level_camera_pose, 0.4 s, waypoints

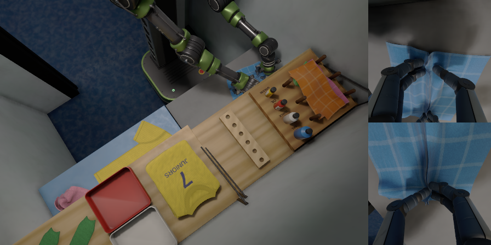R 291 1381 467, 0 100 0, 42 0 -91, 0, tips 0 -7 141, 12 7 144, -12 8 144. L 445 1380 547, -1 100 3, 42 3 -91, 14, tips 0 14 144, 12 -19 145, -12 -15 146. Base. Camera 1376, 0 98 19, 100 0 0
R573845367500600500542500409000t500500500i500500500m500500500 L611845387499600503542503409014t500500500i500500500m500500500 B500500500

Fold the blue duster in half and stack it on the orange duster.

R573846367500600500542500409000t500512495i500489495m500489496 L612845385499600503542503409040t500516502i500491502m500489501
